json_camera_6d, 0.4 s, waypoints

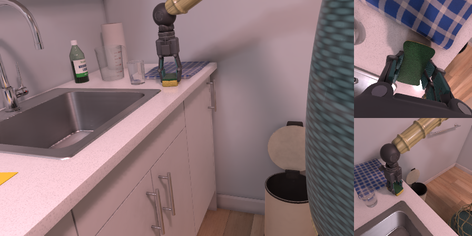R -24 -164 1177, 10 93 36, 98 -3 -18, 50. Camera 1209, -9 -93 -36
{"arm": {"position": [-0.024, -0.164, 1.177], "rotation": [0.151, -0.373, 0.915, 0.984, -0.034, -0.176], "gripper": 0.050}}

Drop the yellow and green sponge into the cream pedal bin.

{"arm": {"position": [-0.012, -0.209, 1.162], "rotation": [0.151, -0.373, 0.916, 0.984, -0.036, -0.176], "gripper": 0.046}}
